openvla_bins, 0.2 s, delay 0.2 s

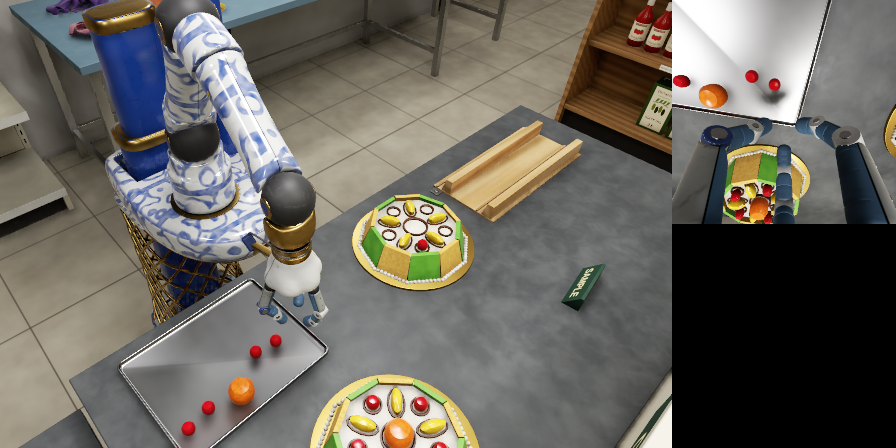R -67 148 874, -1 72 69, 91 -28 31, 32, tips 0 -24 146, 20 12 147, -21 12 147. Base. Camera 1675, 1 -73 -69

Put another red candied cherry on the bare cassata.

94 152 110 127 134 132 57 128 128 128 128 128 128 128 128 128 128 128 128
